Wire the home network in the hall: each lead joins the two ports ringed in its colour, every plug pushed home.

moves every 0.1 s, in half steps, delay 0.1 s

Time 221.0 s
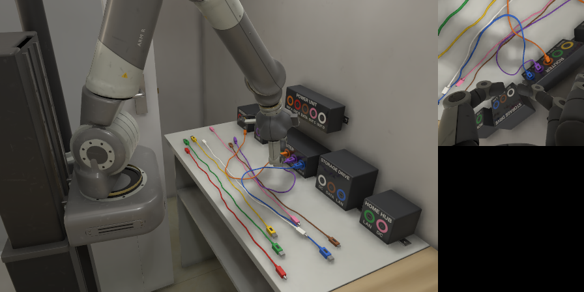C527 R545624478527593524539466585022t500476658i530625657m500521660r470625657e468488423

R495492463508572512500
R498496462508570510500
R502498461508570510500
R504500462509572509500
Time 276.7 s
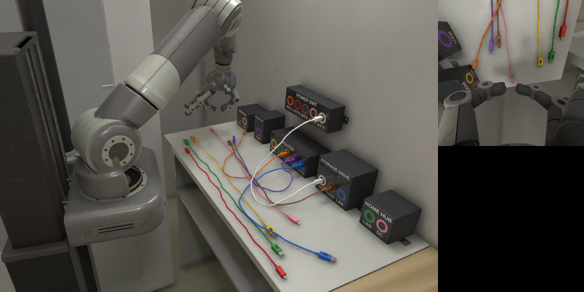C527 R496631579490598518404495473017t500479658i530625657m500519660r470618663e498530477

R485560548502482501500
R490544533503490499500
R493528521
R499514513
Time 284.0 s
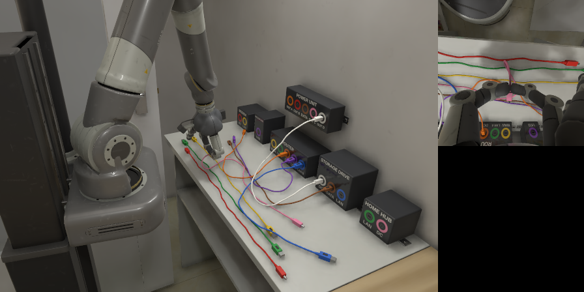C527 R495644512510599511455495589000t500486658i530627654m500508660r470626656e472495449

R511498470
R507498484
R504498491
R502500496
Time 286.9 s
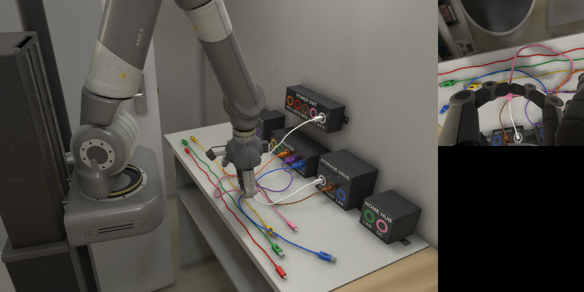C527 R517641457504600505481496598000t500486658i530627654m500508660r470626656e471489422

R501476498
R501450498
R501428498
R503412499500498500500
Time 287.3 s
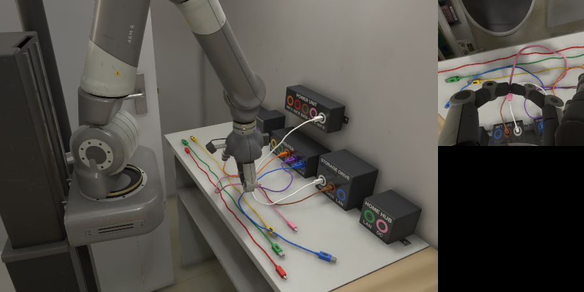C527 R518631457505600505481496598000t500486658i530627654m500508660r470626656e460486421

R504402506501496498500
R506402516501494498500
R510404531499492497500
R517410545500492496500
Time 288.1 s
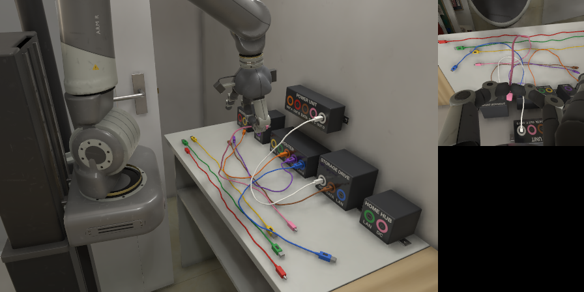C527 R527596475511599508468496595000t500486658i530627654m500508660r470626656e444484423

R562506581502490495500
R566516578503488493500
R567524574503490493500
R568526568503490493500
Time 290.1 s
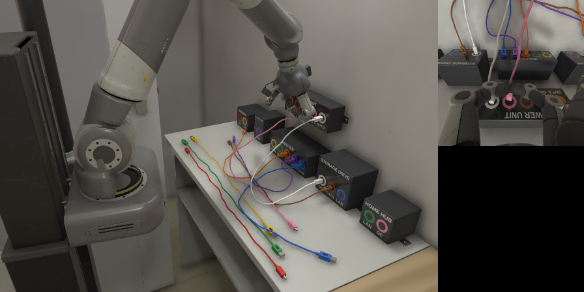C527 R563606508528595516459497591000t500486658i530627654m500508660r470626656e484496432

R511498505
R511500505500498500500
R511498505500496500500
R514498504501494498500
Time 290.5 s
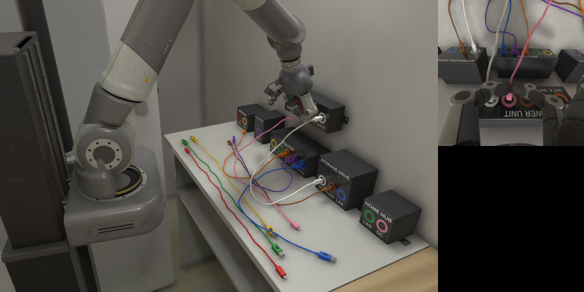C527 R564606509528595516458497591000t500486658i530627654m500508660r470626656e486497432

R515498505
R516498507500496500500i500499501
R518498508
R519500506
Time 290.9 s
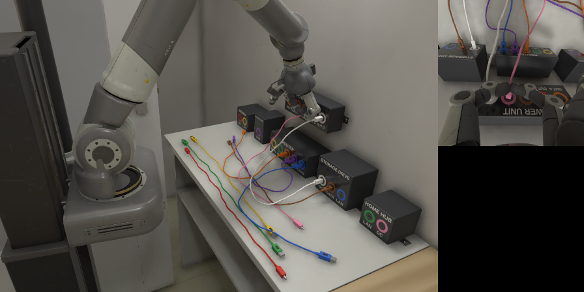C527 R566606510527595516456497590000t500486658i530627655m500508660r470626656e487498433

hold
R513498506
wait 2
R505498502t500493500i500498502m500511500r500498501
R498498499t500492500m500514499
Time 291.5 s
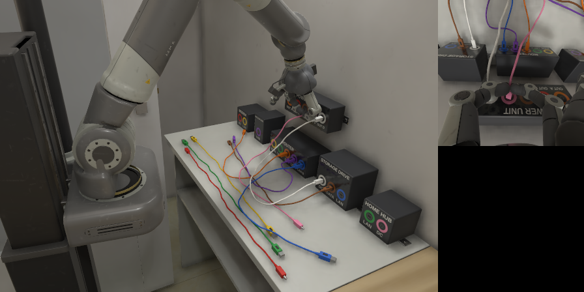C527 R566606510527595516456497590000t500485658i530626655m500508660r470626656e487498433

Rt500491500i500499501m500514500
R499500497m500504500
Rt500498500m500499501r500501500
Rt500501500
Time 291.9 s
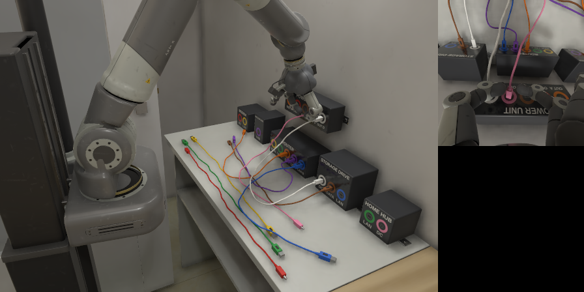C527 R566606509528595517456497590020t500477657i530625657m500521660r470624657e487497432

R496496498m500499500
R489480495t500501501
R480464486
R467454465504510502500
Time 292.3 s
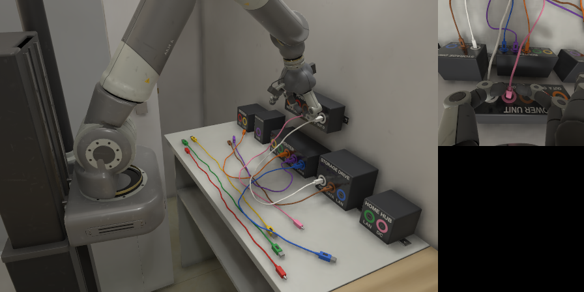C527 R565602509528595517456497590018t500478658i530625657m500519660r470625657e483495431

R461454445505524502500
R463468437508546506500
R466484439512564508500
R474492442512572508500
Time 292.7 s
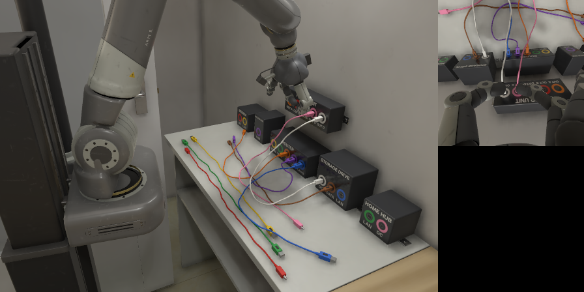C527 R557594497530594515481490598017t500478658i530625657m500519660r470625657e467488426

R476494445513572506500
R481498450515572507500
R484502453515574505500
R486504454514574504500
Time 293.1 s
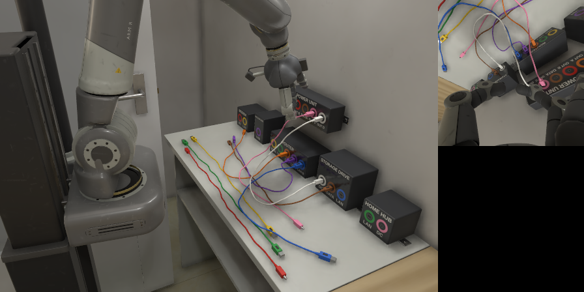C527 R552593485532594509536479591017t500478658i530625657m500519660r470625657e457486425

R487506455514572504500
R491508456514572502500
R493510457515572500500
R494512460515572500500
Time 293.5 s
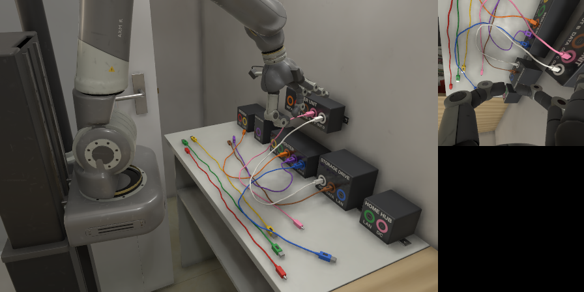C527 R549595475533594501579472554017t500478658i530625657m500519660r470625657e453485424

R496514461514574498500
R498516460514574498500
R499516462514572498500
R501518463515572496500
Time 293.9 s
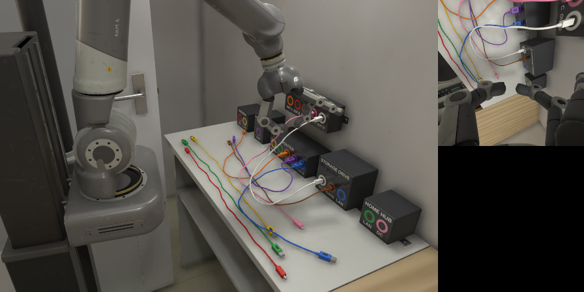C527 R549598466533594494595467500017t500478658i530625657m500519660r470625657e453485424

R501520463515574496500
R501520463513574495500
R501518463514572493500
R501520463515572491500
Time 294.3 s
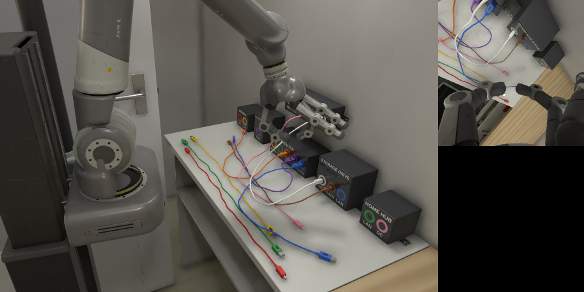C527 R549603457530594486577467445017t500478658i530625657m500519660r470625657e455486424

R501522463512572492500
R502526466512572492500
R503528469513574491500
R502532470511572490500
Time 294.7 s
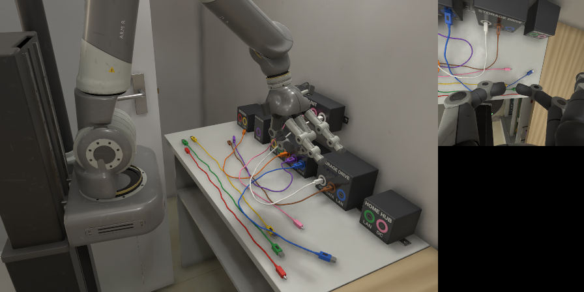C527 R549608449527594480533472410017t500478658i530625657m500519660r470625657e460486425

R501538474511572490500
R502542481510572487500e540510505
R502546486510574487500
R502552490510574487500
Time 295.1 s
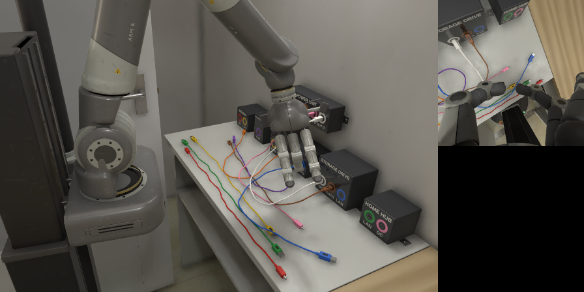C527 R549617444522594475477480405017t500478658i530625657m500519660r470625657e468489426

R503552497508568486500
R501538503504548491500
R499520502502526495500
R500512500502516496500
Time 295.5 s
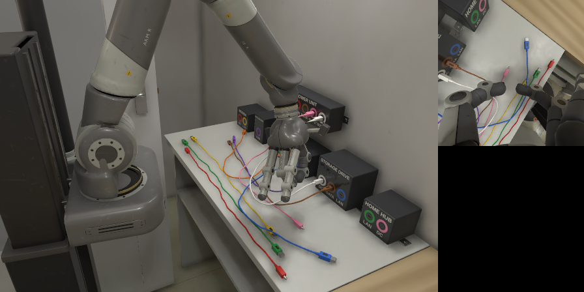C527 R550626443517594471437488423017t500478658i530625657m500519660r470625657e476492430

R500514500502514496500
R501516503502514496500e504506526
R501514503501514498500e495506546
R500514504501514498500e492508551
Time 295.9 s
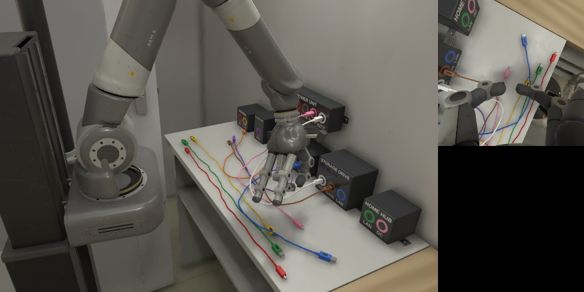C527 R550630443516594470428490431017t500478658i530625657m500519660r470625657e477493436

R501514503502514496500e491508549
R502512501502514496500e492508547
R499520502502518496500e495516555
R500538504502522496500e501526571
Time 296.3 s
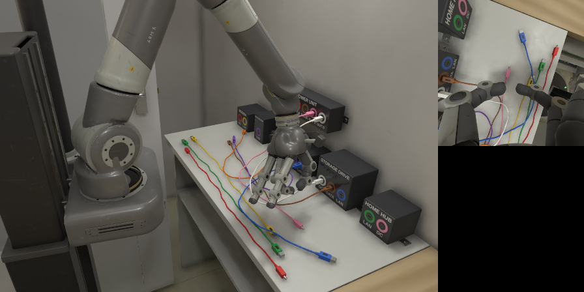C527 R550633444515594470421493440017t500478658i530625657m500519660r470625657e476496447

R504548506502524495500e508536580
R504544506500518496500e508534569
R501536503e506528549
R500524500501500498500e504518530
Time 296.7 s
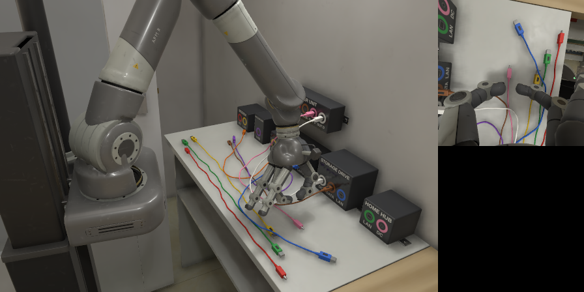C527 R551642445513594468412496452017t500478658i530625657m500519660r470625657e478503462

R500514500e501510518
R500506500e500506509
hold
hold
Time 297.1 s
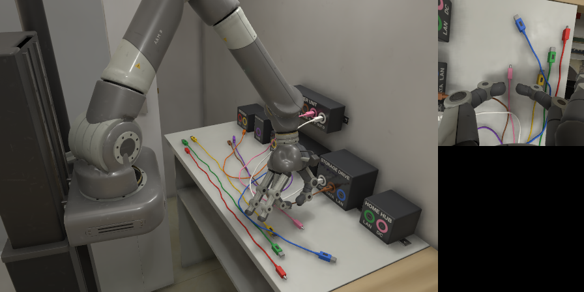C527 R551645445514594469412496452017t500478658i530625657m500519660r470625657e478505464

R500502500
R503520493e511516514
R507538485499502502500e521530527
R509544484e526536529
R509542484e525534527
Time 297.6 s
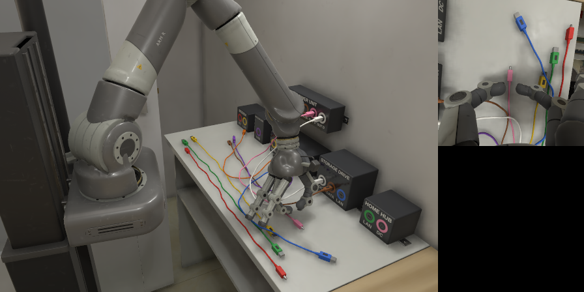C527 R552651443512594468412495452017t500478658i530625657m500519660r470625657e482510469

R504534491e519526522
R502524496e510518516
R500512500
hold
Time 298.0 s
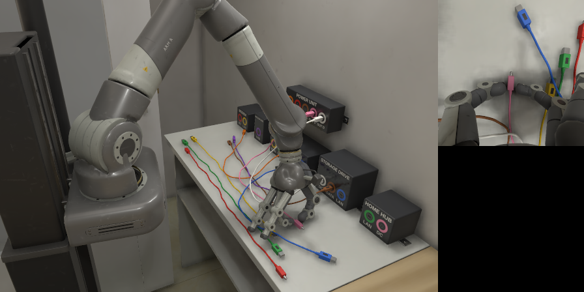C527 R553657441513594468412496452017t500479657i530625657m500519660r470625657e484514473

hold
hold
Rt500504500m500495500
hold
Rm500495500
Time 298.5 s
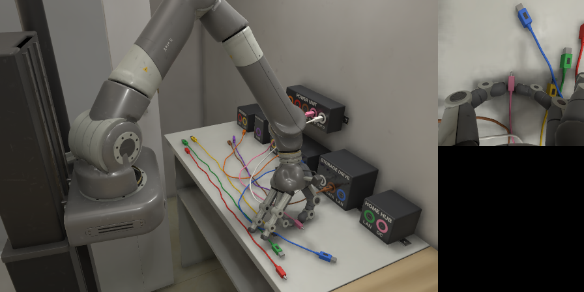C527 R553657442513594468412496452013t500480657i530625657m500517660r470625657e484514473

Rt500503500m500495500
Rt500501499i500499501m500495497r500499501
Rt500509495i500494505m500483490r500496503
R498502499t500517490i500493506m500473481r500492506
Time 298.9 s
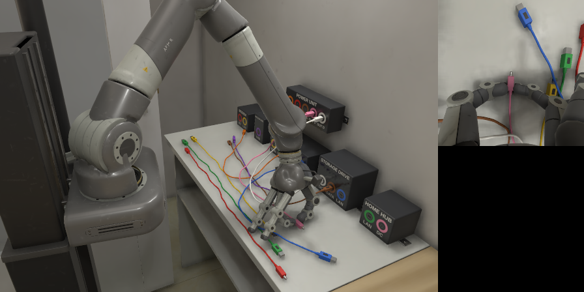C527 R553657442513594468412496452008t500482657i530624657m500513660r470625657e484514473

Rt500519489i500492506m500471480r500492507
Ri500492506
Ri500492506r500492506
Rt500519489i500492505m500470479r500491507
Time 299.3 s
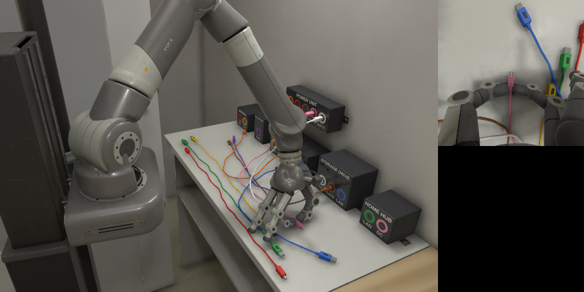C527 R552658441512594468412495453005t500484657i530614665m500512659r470622659e485514473

Ri500492505
Ri500492505
Rt500519488i500492505
Ri500492505m500469478
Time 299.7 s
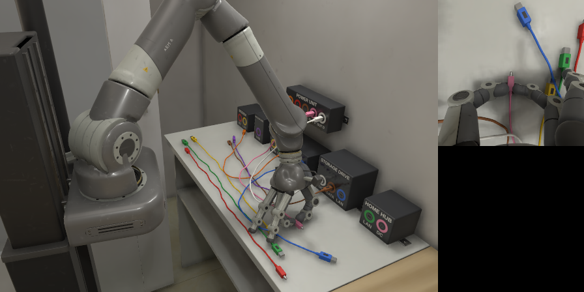C527 R552657441511594468412494453005t500484657i530605671m500513660r470621660e485515473

Ri500492504
hold
hold
Ri500495502r500492506
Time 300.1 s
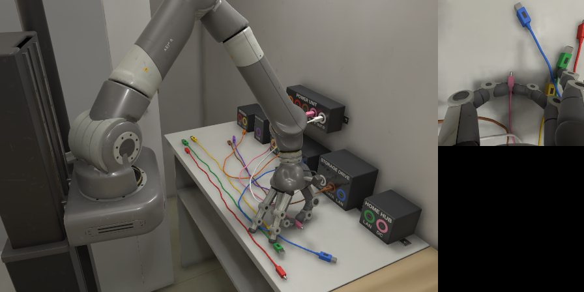C527 R552657441511594468412494453005t500484657i530600674m500513660r470621660e485515473

hold
Ri500515491r500508492
R502502501502500496500i500518489r500512488
Ri500518488r500512488
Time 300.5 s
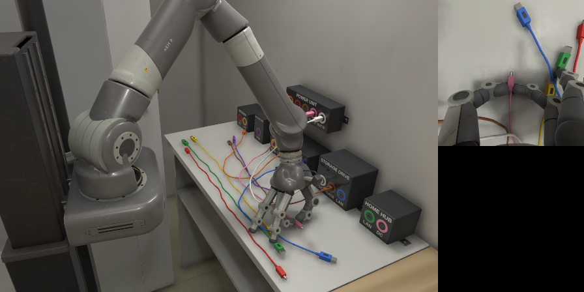C527 R553657441511594468412494453005t500484657i530606670m500513660r470623658e485515473

Ri500517487r500503498
Rr500499501
Rr500497504
hold
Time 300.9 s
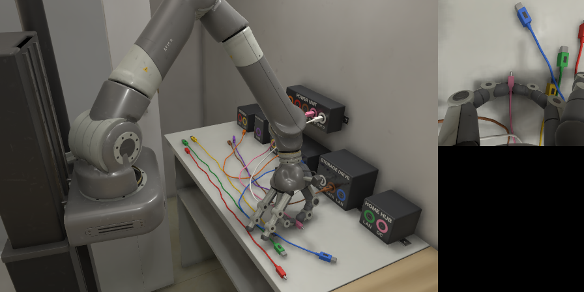C527 R553658441512594468412495453005t500484657i530626656m500513660r470628653e484514473

Rr500498502
hold
hold
R504480495e489494500
R508462486500496500500e480484495
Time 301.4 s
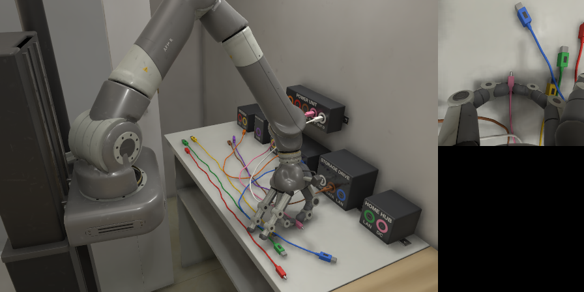C527 R553657441512594468412495453005t500484657i530627655m500513660r470626655e483514473

R518456471500478500500
R525464454500458500500
R529474451500448500500
R525482454500446500500
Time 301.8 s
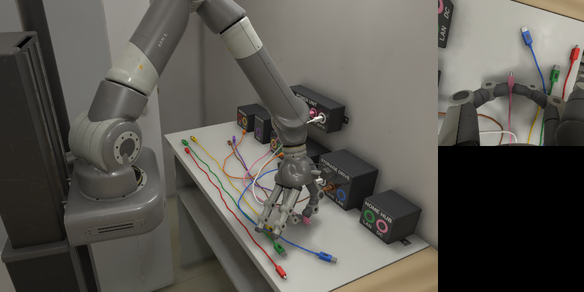C527 R557649434519594472425496434005t500484657i530627655m500513660r470626655e483506462

R524488461500444500500
R524490462500444500500
R524492467501448498500e516478422
R523494473503452499500e516486426
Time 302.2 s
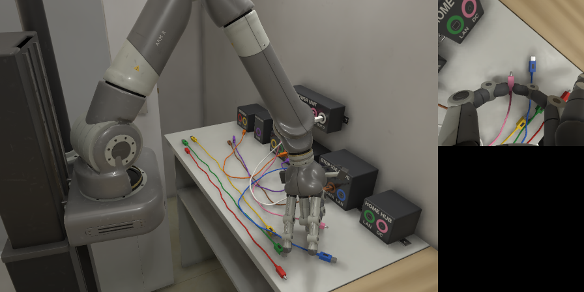C527 R563646425529594482459495409005t500484657i530627655m500513660r470626655e486500445

R524496476502456501500
R525498478500458500500
R526498481500458500500e518498427
R530502483500458500500e521504428
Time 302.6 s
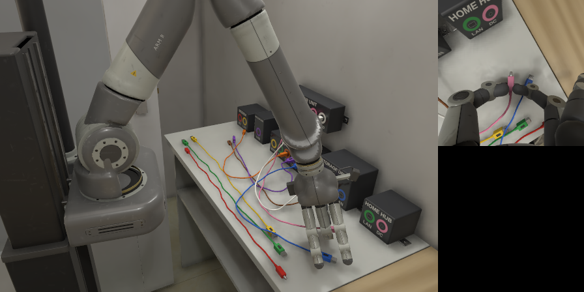C527 R569645421533594493492495400005t500484657i530627655m500513660r470626655e490499429

R533506486502458501500e525510426
R538506489502456501500e527516426
R549508494503454499500e532524424
R555512499503458499500e538530431
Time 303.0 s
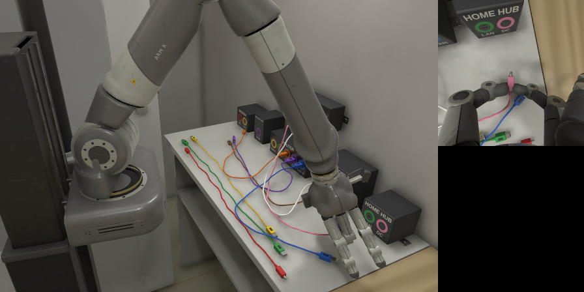C527 R577646418533594504526495403005t500484657i530627655m500513660r470626655e496502414

R547510504500474500500e530526463
R532506508500492500500e519518491
R516504507e513510501
R507502503e506504501
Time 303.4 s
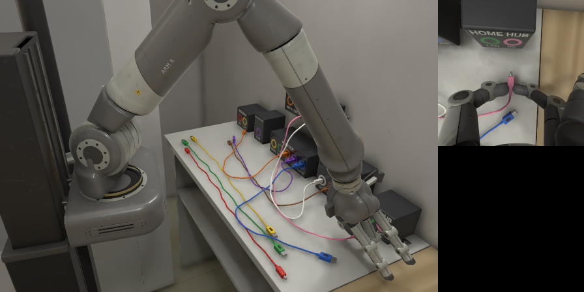C527 R586648419532594510540496409005t500484657i530627655m500513660r470626655e501507409

R504500502501500498500e502502501
hold
R500500500
hold
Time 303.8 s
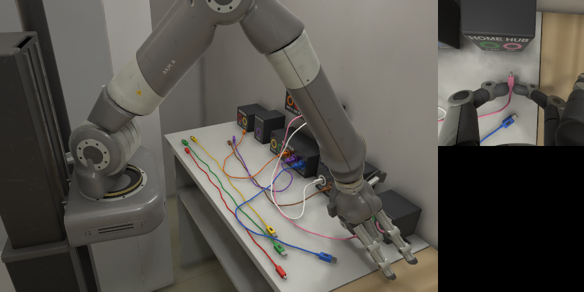C527 R586649419533594510540496409005t500484657i530627655m500513660r470626655e502507409

hold
R502500501
R515500507499500502500
R527498512
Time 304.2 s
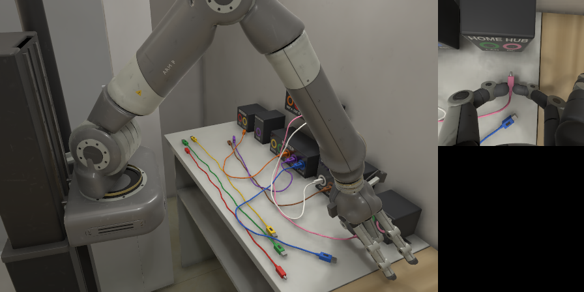C527 R588649420533594510540496409005t500484657i530627655m500513660r470626655e502507410

R533500515499500502500
R535500516499500502500
R530500511
R520500509
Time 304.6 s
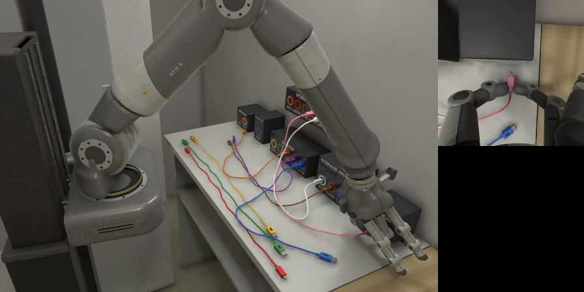C527 R595649423531595510540496409005t500484657i530627655m500513660r470626655e506511414

R513498506
R511498505
R509500504
R509500504
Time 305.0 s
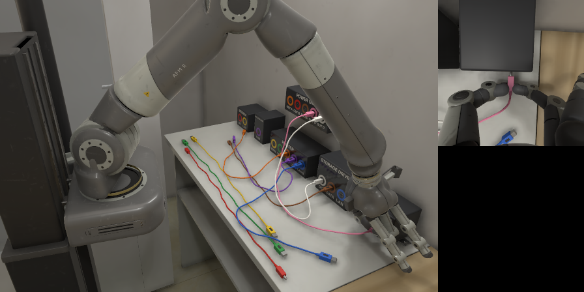C527 R597649424531595510540496409005t500484657i530627655m500513660r470626655e508512415

R511500505
R515500507
R517500506
R519500506
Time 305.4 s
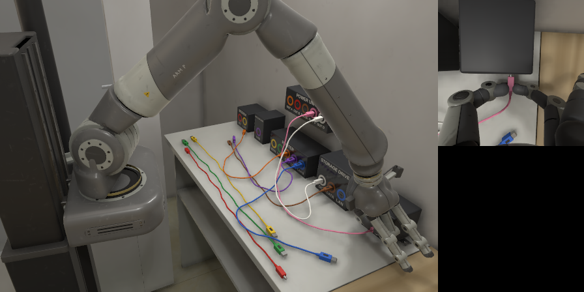C527 R598648425531595510540496409005t500484657i530627655m500513660r470626655e508512416

R519502506
R521502507
hold
hold
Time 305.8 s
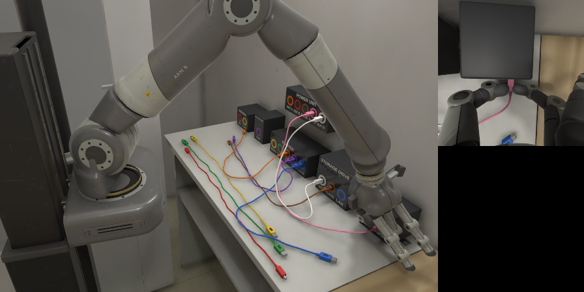C527 R600648425531595510540496409005t500484657i530627655m500513660r470626655e509513416

R506502501t500510495m500483491
R499502497t500500501m500499500
R499502497t500498500m500501500
R496502498t500497500m500502500
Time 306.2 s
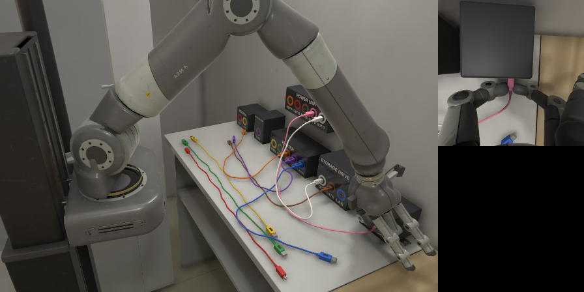C527 R599648425532594510541496409008t500483658i530627655m500514661r470626655e508512416

R489502495
R478502490497502501500m500501500
R480502491491504496500e488488521
R489502495482508492500m500502500e488490552
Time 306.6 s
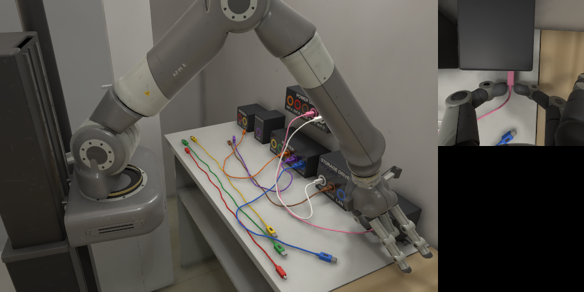C527 R596649423533594506539493408011t500481657i530627655m500516660r470626655e507511417

R492502499478512490500i500499501r500499501e488494576
R492502499478512490500i500498502
R495500498484508493500
R498498499491504496500t500500501
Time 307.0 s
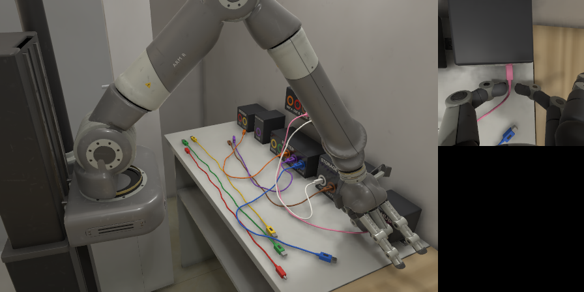C527 R595649422539592491531477408013t500481657i530625656m500517660r470625656e504510433

hold
hold
hold
R501500503m500499499
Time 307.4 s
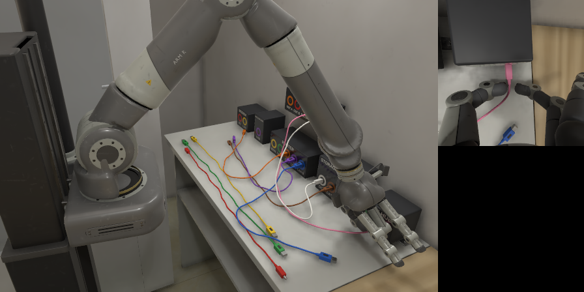C527 R594649422539591489530476408013t500481658i530625657m500517660r470625656e504510435

Rt500505497i500498502m500491495r500496503
R502500501t500503500i500499500m500496500r500500501
R504500502t500505497i500499501m500492496r500498502
Rt500512494i500497503m500484491r500495504
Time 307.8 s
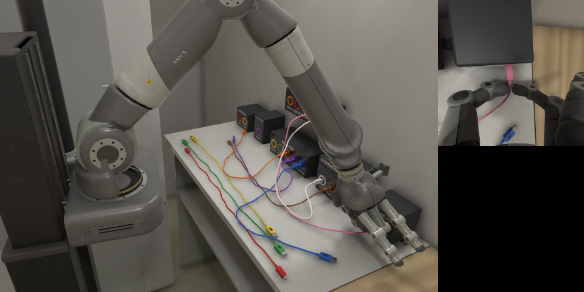C527 R595649422539591489530476408004t500484657i530622660m500511658r470624658e504511436

R502500501t500501500i500503497m500498500r500501500
R504500502t500505498i500499501m500492497r500496504
Rt500506497i500494505m500490496r500492506
R507500503t500505498m500493497r500492506
